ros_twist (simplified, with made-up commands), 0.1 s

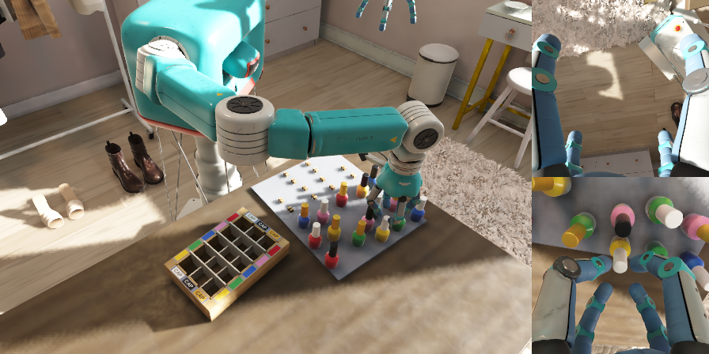R 582 -331 100, 0 0 -100, 94 33 0, 28, tips 0 -20 123, 21 0 123, 0 21 123, -21 0 124. L 476 194 302, 0 0 -100, 0 -100 0, 126, tips 0 73 123, 73 0 123, 0 -73 123, -73 0 123. Base. Camera 518 -907 692, -25 69 -68, 94 33 -1

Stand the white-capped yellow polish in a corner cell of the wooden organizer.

right_twist: {linear: {x: 0.000, y: -0.001, z: -0.048}, angular: {x: 0.00, y: 0.00, z: 0.00}}
right_gripper: {position: 0.028}
right_thumb: {thumb_x: 0.000, thumb_y: 0.000, thumb_z: 0.000}
right_index: {index_x: 0.000, index_y: 0.000, index_z: 0.000}
right_middle: {middle_x: 0.000, middle_y: 0.000, middle_z: 0.000}
right_ring: {ring_x: 0.000, ring_y: 0.000, ring_z: 0.000}
left_twist: {linear: {x: 0.000, y: 0.000, z: 0.000}, angular: {x: 0.00, y: 0.00, z: 0.00}}
left_gripper: {position: 0.126}
left_thumb: {thumb_x: 0.000, thumb_y: 0.000, thumb_z: 0.000}
left_index: {index_x: 0.000, index_y: 0.000, index_z: 0.000}
left_middle: {middle_x: 0.000, middle_y: 0.000, middle_z: 0.000}
left_ring: {ring_x: 0.000, ring_y: 0.000, ring_z: 0.000}
cmd_vel: {linear: {x: 0.000, y: 0.000}, angular: {z: 0.00}}
